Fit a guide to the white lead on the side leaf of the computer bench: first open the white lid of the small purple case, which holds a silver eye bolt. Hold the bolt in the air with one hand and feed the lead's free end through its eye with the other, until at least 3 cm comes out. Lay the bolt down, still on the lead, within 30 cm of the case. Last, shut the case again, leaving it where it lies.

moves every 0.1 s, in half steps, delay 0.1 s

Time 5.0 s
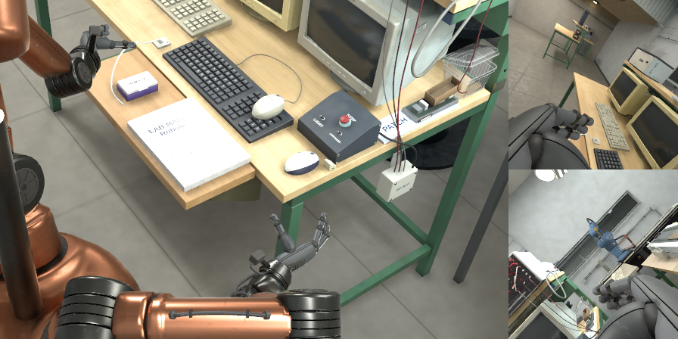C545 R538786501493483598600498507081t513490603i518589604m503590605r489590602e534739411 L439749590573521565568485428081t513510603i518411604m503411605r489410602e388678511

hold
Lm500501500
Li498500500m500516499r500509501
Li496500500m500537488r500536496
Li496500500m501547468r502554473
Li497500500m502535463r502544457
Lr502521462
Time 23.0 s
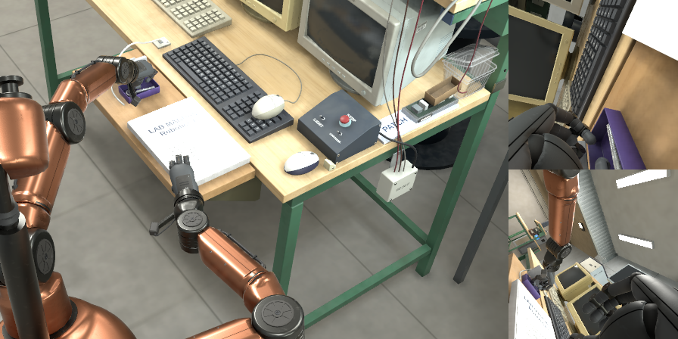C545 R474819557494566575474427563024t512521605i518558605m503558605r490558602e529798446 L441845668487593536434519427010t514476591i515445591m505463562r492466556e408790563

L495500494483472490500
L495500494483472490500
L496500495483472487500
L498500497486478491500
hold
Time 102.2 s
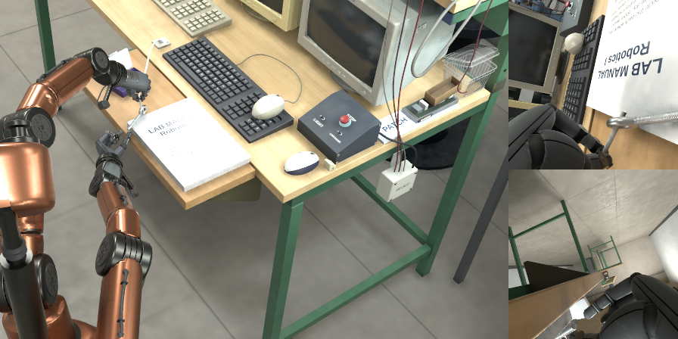C545 R434847618546486588420538547010t513524605i513555605m505536562r492534556e452818495 L442838646500593535403510476000t512466605i514458605m505462553r492464547e393788554

R507496510
R507498510
R507496510
R507498510
R505496511
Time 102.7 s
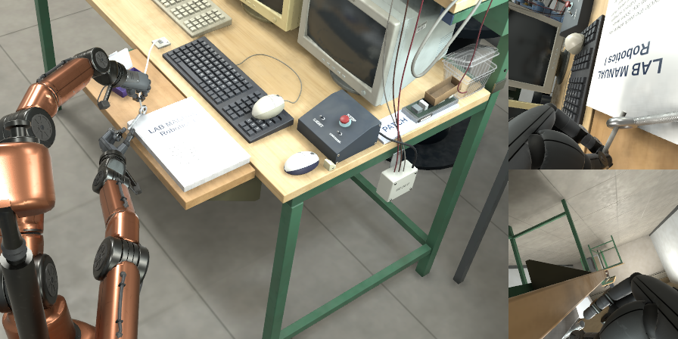C545 R436846621546486588421538547008t513524605i513554605m505536562r492534556e450822496 L442838646500593535403510476000t512466605i514458605m505462553r492464547e393788554

hold
R500498500
R502498499502500499500
Rt500506500i501495500
hold
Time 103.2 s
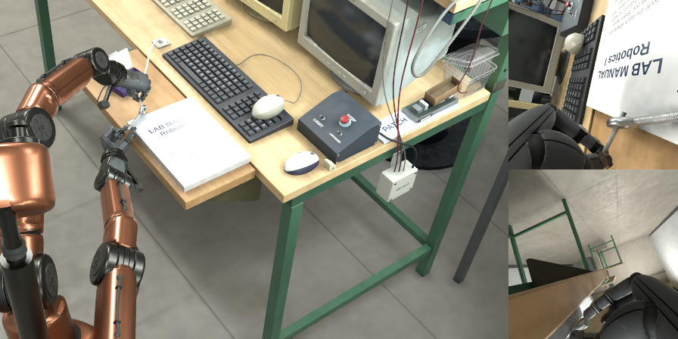C545 R436846622546486588421538547008t513525605i513554605m505536562r492534556e448827496 L442838646500593535403510476000t512466605i514458605m505462553r492464547e393788554

R500498497i501495500
Rt500505499i500495499
Rt501510497i501490497m500500498r500500498
Rt501508497i501492497m500500497
Rt501505498i501495498r500500497
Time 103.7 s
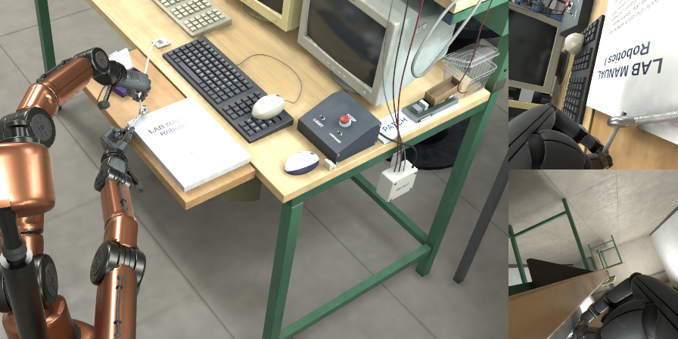C545 R437846622546486588421538547000t513531604i513547605m505536561r492534555e448826496 L442838646500593535403510476000t512467605i514458605m505462553r492464547e393788554

Rt500504499m500500497
Rt500505499r500500498
Rt501507498i501494498m500500497r500500498
Rr500500498
R503494498500496507500m500500497r500500498 L500496497
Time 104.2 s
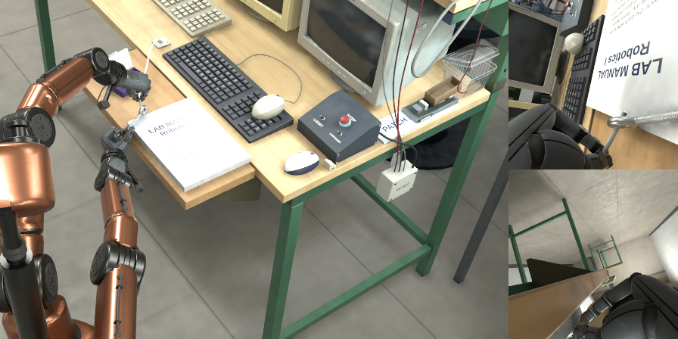C545 R436846622546486588421538547000t513531604i514547605m505537557r492534551e448826496 L442838646500593535403510476000t512466605i514458605m505462553r492464547e393788554

R504486495503488520500t500504499i500496499r500501498
R508478494504484529500m500500499r500501499 L502494496
R510476493502482533500m500500501 L504494495
R511478495501482532500t501505498 L505496496
R512480496499484526500 L506496495
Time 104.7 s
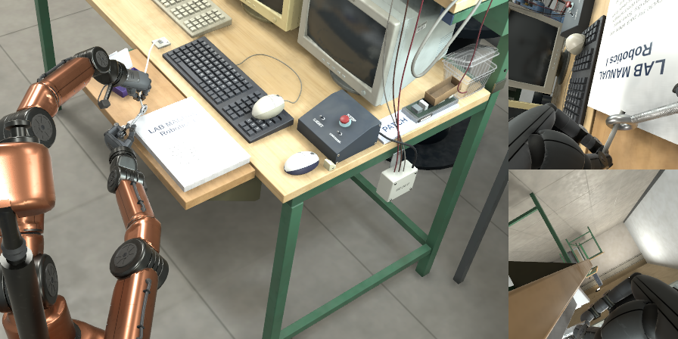C545 R438842621537494593409518538000t512531604i513548605m505537556r492535549e459825496 L442837646500593536403510476000t512467605i514458605m505462553r492464547e393788554

R515484497498488524500 L506496495
R516486498498492521500t501505499i501494498 L506496495
R517488500497494520500t501508498i502492497m500500499 L509498496
R520492500497496520500t501510497i502490496m500501498r500501499 L512498496
R517492500498498521500t501509497i501492497r500501498 L514498495
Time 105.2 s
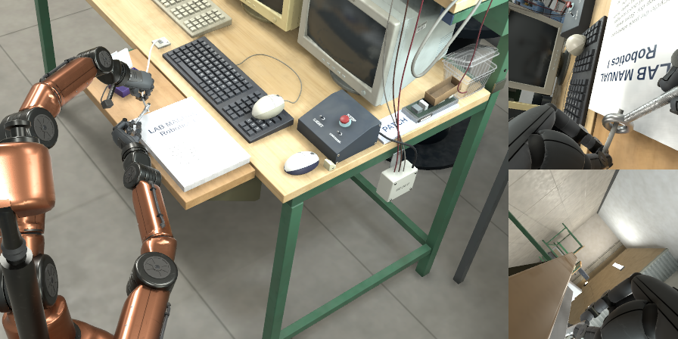C545 R441839621529504596404498529000t513531604i514547605m506537556r492535549e466835495 L445837646500593536404510476000t512467605i514458605m505462553r492464547e394788554

R514492502497502520500t500507498i500494498m500501498 L514498495
R508492504499504516500t501504499i500497499 L514498495
R508492504501506514500t501503499i500498499m500499501r500499502 L514498495
R508496504499506513500m500499502 L514498495
R507498502499504508500m500499503 L509496496
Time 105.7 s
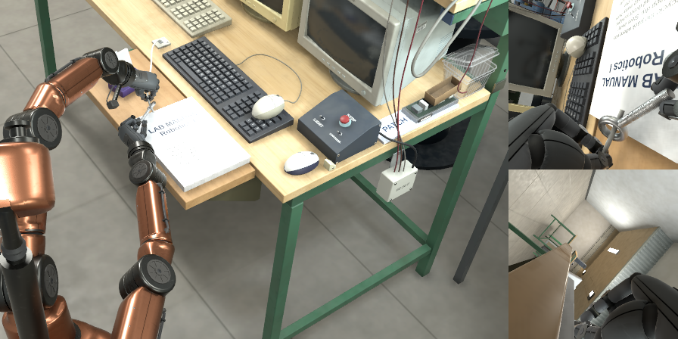C545 R444838623531510595407483532000t512531604i514547605m506537554r492535548e463837495 L448837646500593536404510476000t512467605i514458605m505462553r492464547e396789554

L505496496
Rt501505499i501495499r500500501
hold
Rm500500499r500500499
Rr500500499
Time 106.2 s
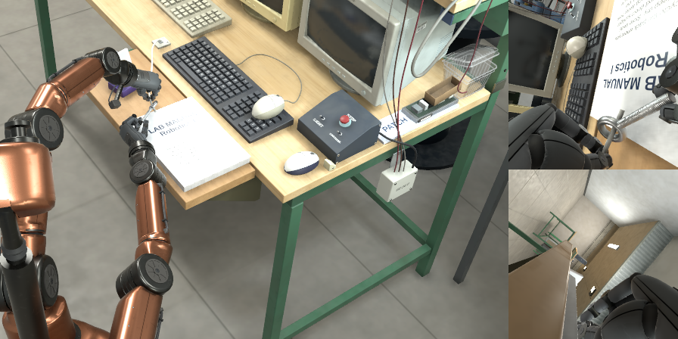C545 R445838623531511594407481533000t512531604i514547605m506537557r492535550e462836495 L449837646500593536404510476000t512467605i514458605m505462553r492464547e397789555

Rt501503499i500497499
R500496497r500500501
Rm500500501
hold
Ri500498499m500500502r500500501
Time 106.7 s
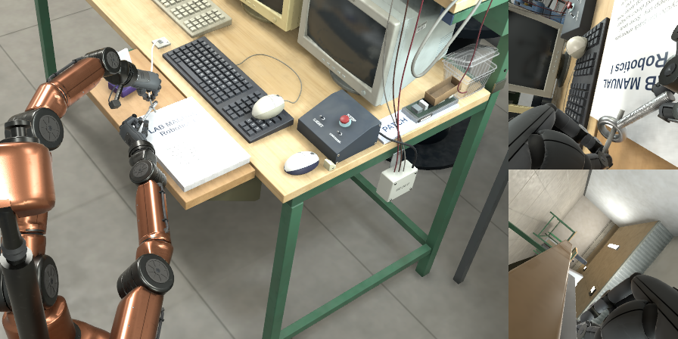C545 R445838623531511594407481533000t513531604i514547605m506537556r492535550e462836495 L449837646500593536404510476000t512467605i514458605m505462553r492464547e397789555

Rt500502499
Rr500499502 L501498494
R500494500503502498500t501504499i501497499r500499501
R500490500505504494500
R497492500504506492500t501506499i501496499m500500499r500501499 L501498494
R498492501505506494500r500501498 L502498493
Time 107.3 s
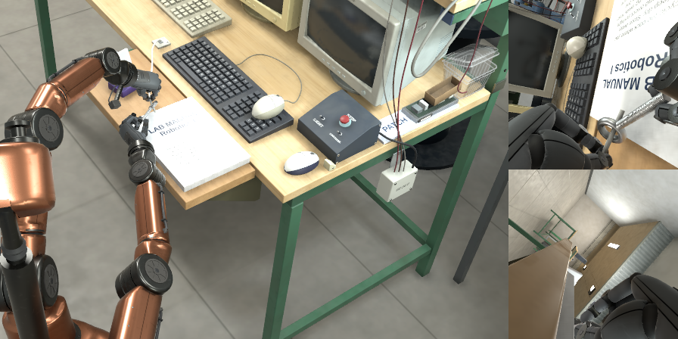C545 R445837623533508594407483534000t513531604i514547605m506537558r492534552e462836495 L449837646500593536404510476000t512467605i514458605m505462553r492464547e397789554

R497492502505504494500m500500498 L501498492
R497498502502504493500t500503499i500496499
R497500502504504495500i500497499e470492502 L501496492
R497502502502504496500m500500501r500500501
L501498492
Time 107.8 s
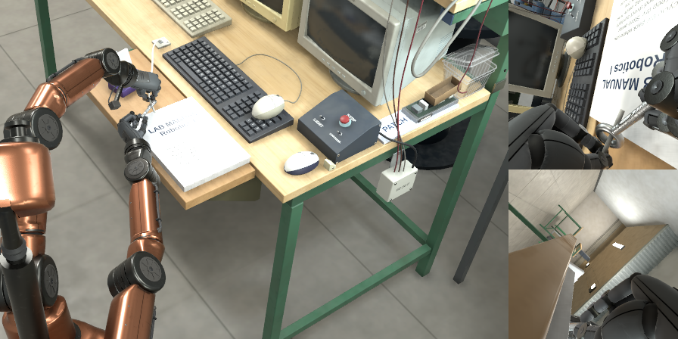C545 R444835624537503593408487537000t512531605i514547605m506537556r492535550e456835496 L449837645500593536404510475000t512467605i514458605m505462553r492464547e396788554

Rt501503499
Rt501502499i500498499m500500501
Rr500499501
R499498498t500504499i500497499
R499502498497500500500 L500498493
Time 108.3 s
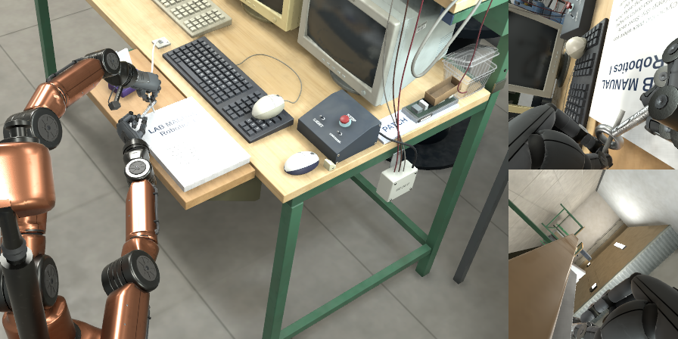C545 R444836625538502592408488538000t513531604i514547605m506537557r492535551e454834496 L449837645500593536404510475000t512466605i514458605m505462553r492464547e396788554

R498506497494502499500t501505499i501495499m500500499r500500499e500498500
R498506497493502498500r500501498e507502500 L498500491e490500500
R500508497494502499500i501496499e506498501 L498502491
R498508497494502499500t500503499i500497499e500496500 L497502492
R500506497493504498500e500488500 L497500492
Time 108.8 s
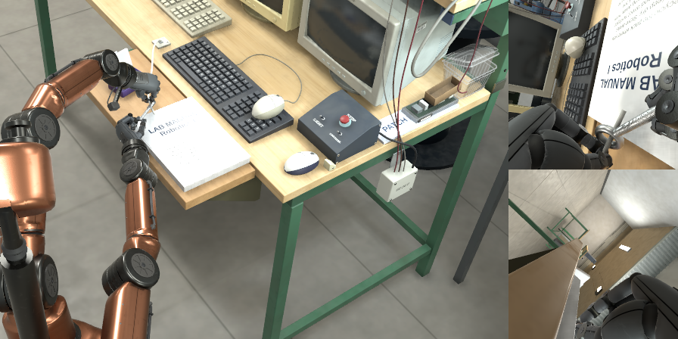C545 R443839624539507592409491540000t513532604i514547605m506537557r492535550e454833496 L448838645500593536404510476000t512466605i514457605m505462553r492464547e395788554

R500508497492504499500r500500501 L498502491
R500508497492502499500e493490500 L500502493
R498510497493502498500t500497501i500503501m500500503r500499505e493496500 L500502493
R499508496493502498500e490498500 L498500491
Rr500499504e492498499
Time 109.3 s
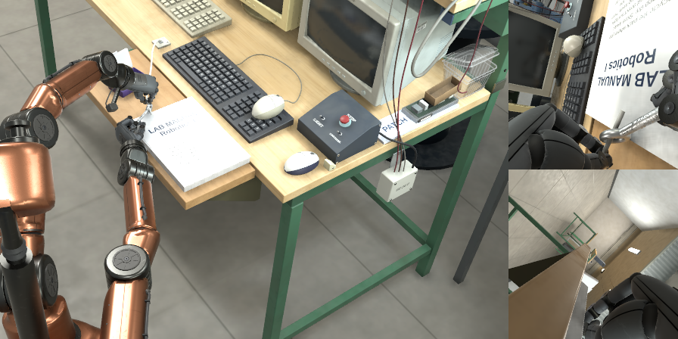C545 R444842624543513590410496543000t513533604i514545605m506537557r492535551e453831496 L447839645500593536404510475000t512466605i514457605m505462553r492464547e394789554

R500500497m499500504
L502498493
Rm500500502
hold
hold
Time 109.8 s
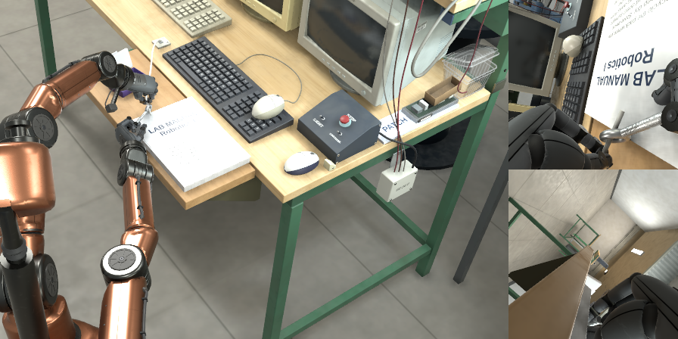C545 R444843624543514589410497544000t513531605i514548605m505537562r492534555e452831496 L447839645500593536404510476000t512466605i514457605m505462553r492464547e394789554

hold
hold
hold
R500496497500502500500
hold
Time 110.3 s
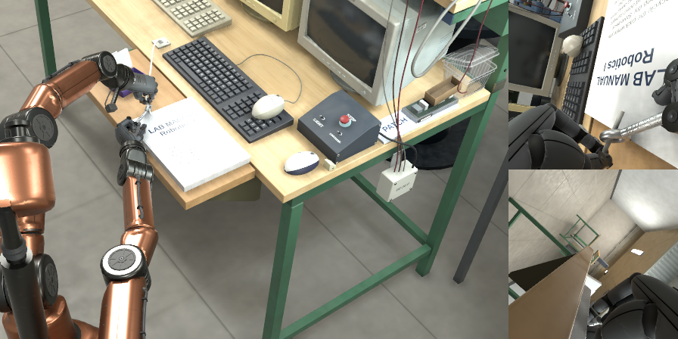C545 R444843624543514589410497544000t513531605i514548605m505537562r492534555e452831496 L447839645500593536404510476000t512466605i514457605m505462553r492464547e394789554

hold
hold
R481478491503498500500e538466502 Le500498500
R483484480e572436500
R499504471497502500500e572422497
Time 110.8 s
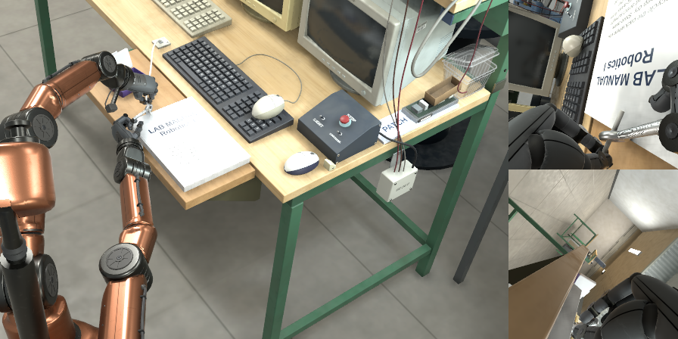C545 R440840624541512590409495542000t513531605i514548605m505537562r492534555e452830496 L447839645500593536404510476000t512466605i514457605m505462553r492464547e394789554

R515522467t500494500i499506500e557434493 L502496493
R503504470t500482500i499518500 L502490496496500498500
R488492467t500481500i499519500 L499480498493500498500
R488484454 L498476501493502498500
R492480439t500499500i499500500 L500478503493502498500
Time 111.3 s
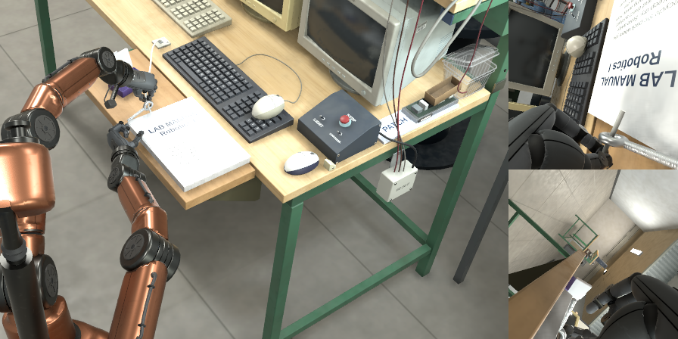C545 R440841617543514589410497544019t513517605i513562606m505537562r492534555e465814494 L446838645501594533404510475000t512466605i514457605m505462553r492464547e395790555

R500474428497504502500t500493500i500506500 L498478504493500498500
R506470424491508504500 L497478502493498498500
R515466419486510508500 L495476504
R524462418481512511500e519408444 L495476504497498500500
R531460418479516513500e514412438 L495474504
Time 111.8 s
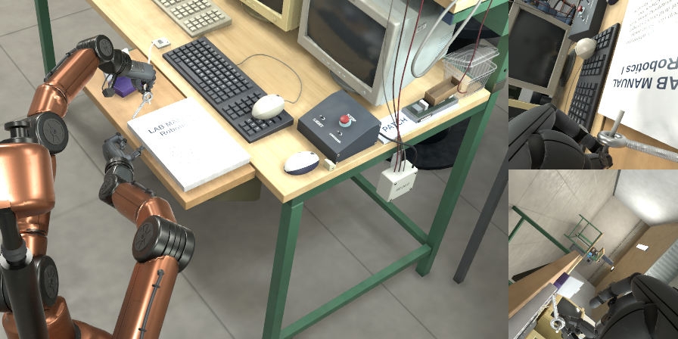C545 R442834595548523585413496550035t512507605i513572606m505537562r492534555e473791484 L446832647503596528404510475000t512466605i514457605m505462553r492464547e399794557

R528460417481516511500 L495474504499498498500
R527460418481514511500 L495474504500496497500
R526462424481514511500 L495474504
R514476452488508507500 L497482500
R503492483
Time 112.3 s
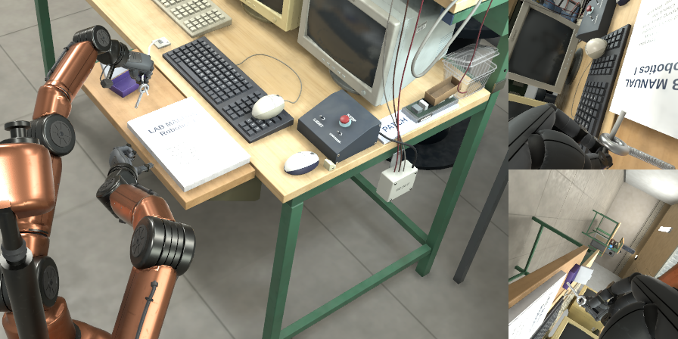C545 R451824573556541572422497562035t513506605i513572605m505537562r492534555e475769466 L444825648504596528404511473000t512466605i514457605m505462553r492464547e402796558

hold
hold
hold
hold
hold
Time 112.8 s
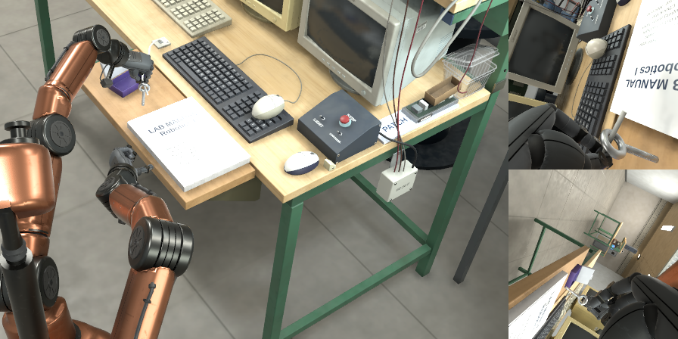C545 R451824573556542572422497562035t513506605i513572605m505537562r492534555e474767464 L444825648504596528404511473000t512466605i514457605m505462553r492464547e402796558

hold
hold
R498500501
hold
R499498498
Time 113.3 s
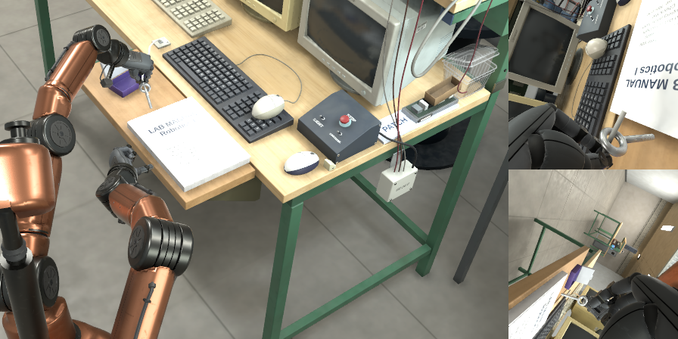C545 R450824573555542572422497562035t513506605i513572605m505537562r492534555e474767464 L444825648504596528404511473000t512466605i514457605m505462553r492464547e402796558

R500498497
hold
hold
hold
hold
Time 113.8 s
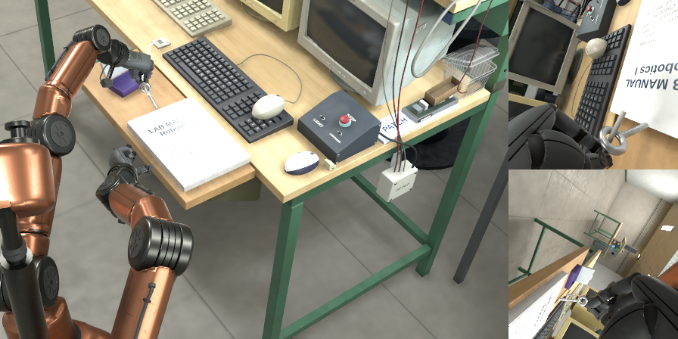C545 R450824573556542572422497562035t513506605i513572605m505537562r492534555e474767464 L444825648504596528404511473000t512466605i514457605m505462553r492464547e402796558

hold
hold
hold
hold
hold
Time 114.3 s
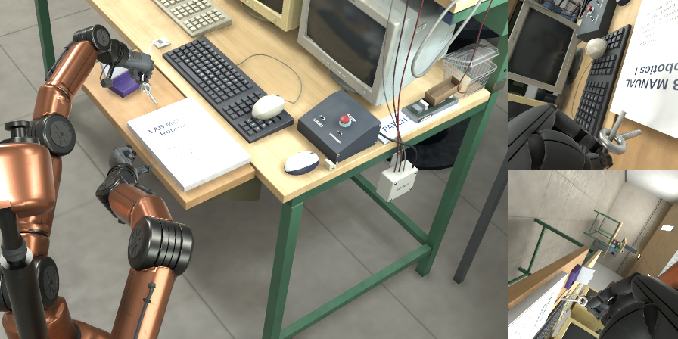C545 R450824573555542572422497562035t513506605i513572605m505537562r492534555e474767464 L444825648504596528404511473000t512466605i514457605m505462553r492464547e402796558

hold
hold
hold
hold
hold
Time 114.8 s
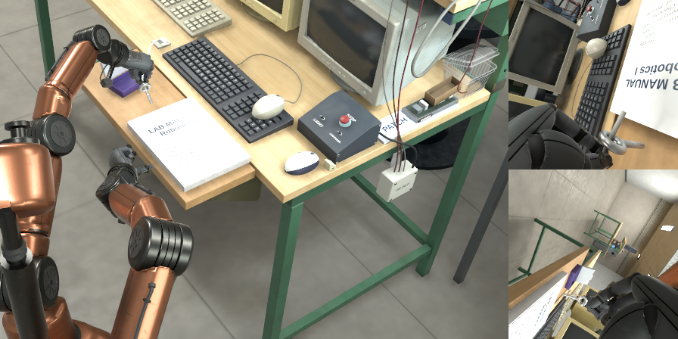C545 R450824573555542572422497562035t513506605i513572605m505537562r492534555e474767464 L444825648504596528404511473000t512466605i514457605m505462553r492464547e402796558

hold
hold
hold
hold
hold
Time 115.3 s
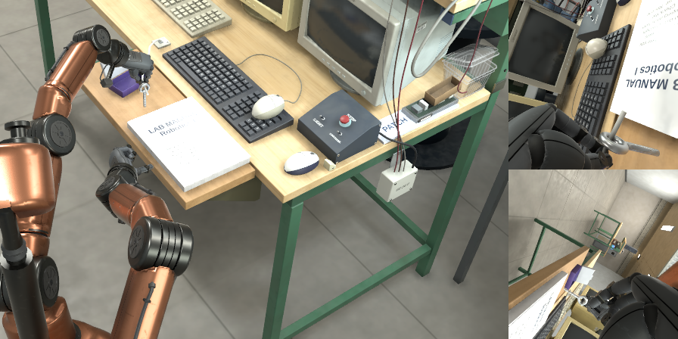C545 R450824573555542572422497562035t513506605i513572605m505537562r492534555e474767464 L444825648504596528404511473000t512466605i514457605m505462553r492464547e402796558

hold
hold
hold
hold
hold
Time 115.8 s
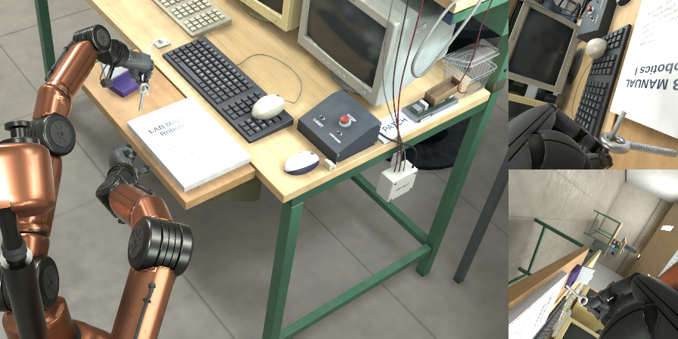C545 R450824573555542572422497562035t513506605i513572605m505537562r492534555e474767464 L444825648504596528404511473000t512466605i514457605m505462553r492464547e402796558

hold
hold
hold
hold
hold
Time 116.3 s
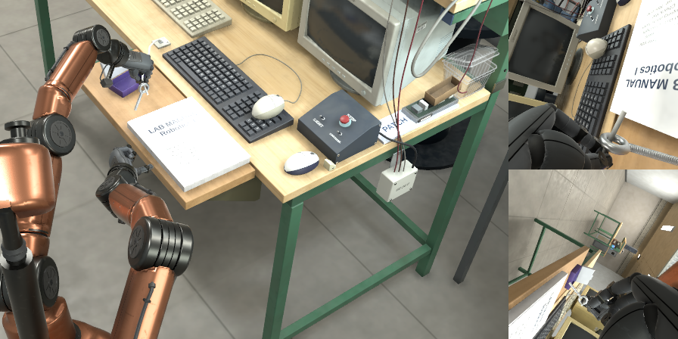C545 R450824573555542572422497562035t513506605i513572605m505537562r492534555e474767464 L444825648504596528404511473000t512466605i514457605m505462553r492464547e402796558

hold
hold
hold
hold
hold
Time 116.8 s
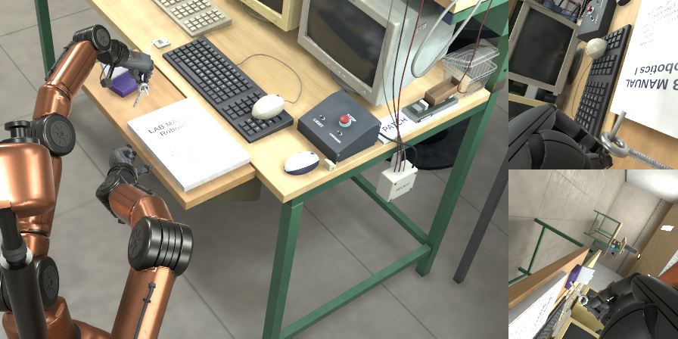C545 R450824573555542572422497562035t513506605i513572605m505537562r492534555e474767464 L444825648504596528404511473000t512466605i514457605m505462553r492464547e402796558

hold
hold
hold
hold
hold
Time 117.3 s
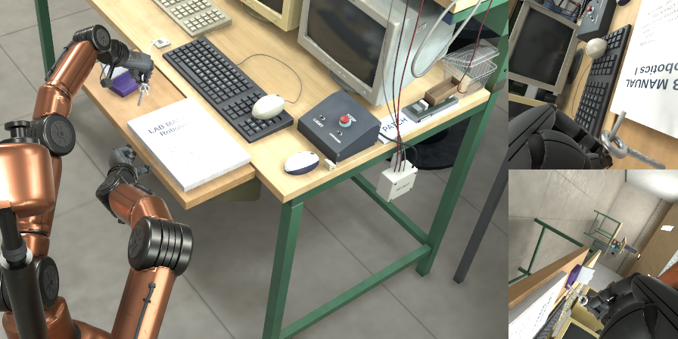C545 R450824573555542572422497562035t513506605i513572605m505537562r492534555e474767464 L444825648504596528404511473000t512466605i514457605m505462553r492464547e402796558

hold
hold
hold
hold
hold
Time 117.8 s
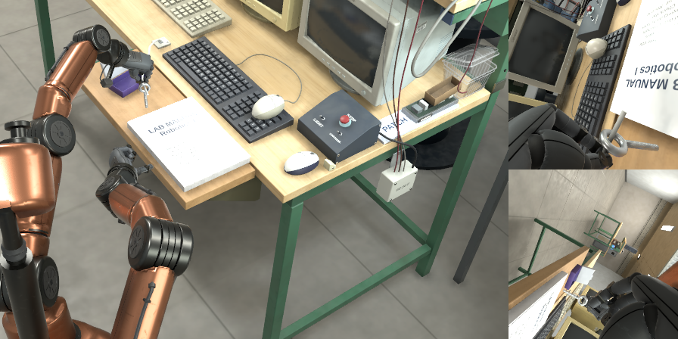C545 R450824573555542572422497562035t513506605i513572605m505537562r492534555e474767464 L444825648504596528404511473000t512466605i514457605m505462553r492464547e402796558

hold
hold
hold
hold
hold
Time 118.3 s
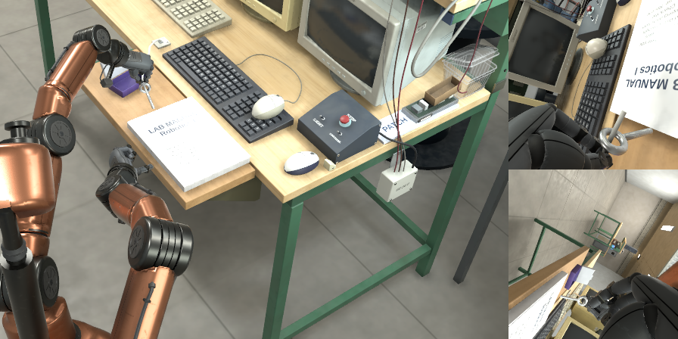C545 R450824573555542572422497562035t513506605i513572605m505537562r492534555e474767464 L444825648504596528404511473000t512466605i514457605m505462553r492464547e402796558

hold
hold
hold
hold
hold
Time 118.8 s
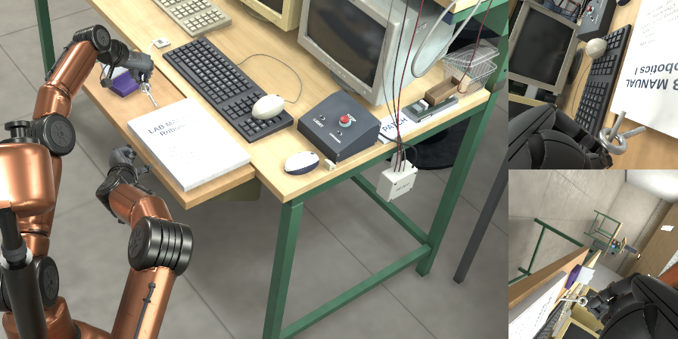C545 R450824573555542572422497562035t513506605i513572605m505537562r492534555e474767464 L444825648504596528404511473000t512466605i514457605m505462553r492464547e402796558

hold
hold
hold
hold
hold
